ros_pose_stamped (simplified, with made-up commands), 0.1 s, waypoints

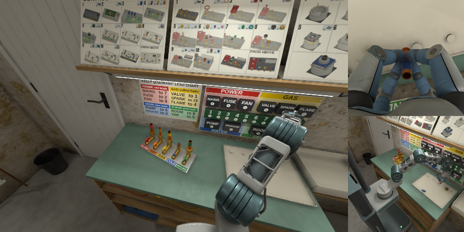R 607 -296 77, 0 0 -100, 91 42 0, 10, tips 0 -14 157, 15 0 157, 0 15 157, -14 0 157. Base. Camera 25 179 735, 78 15 -61, 19 -98 0
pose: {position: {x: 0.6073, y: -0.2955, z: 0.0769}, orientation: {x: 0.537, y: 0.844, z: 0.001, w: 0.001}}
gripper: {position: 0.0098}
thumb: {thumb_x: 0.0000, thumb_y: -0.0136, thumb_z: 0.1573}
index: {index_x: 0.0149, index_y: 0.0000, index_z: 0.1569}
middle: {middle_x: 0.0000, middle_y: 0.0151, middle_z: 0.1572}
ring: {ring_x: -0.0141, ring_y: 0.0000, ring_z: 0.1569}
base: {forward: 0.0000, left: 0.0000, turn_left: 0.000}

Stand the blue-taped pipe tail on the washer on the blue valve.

pose: {position: {x: 0.6034, y: -0.2506, z: 0.1296}, orientation: {x: 0.535, y: 0.845, z: -0.001, w: 0.001}}
gripper: {position: 0.0000}
thumb: {thumb_x: 0.0000, thumb_y: -0.0056, thumb_z: 0.1533}
index: {index_x: 0.0029, index_y: 0.0000, index_z: 0.1508}
middle: {middle_x: 0.0000, middle_y: 0.0021, middle_z: 0.1502}
ring: {ring_x: -0.0021, ring_y: 0.0000, ring_z: 0.1509}
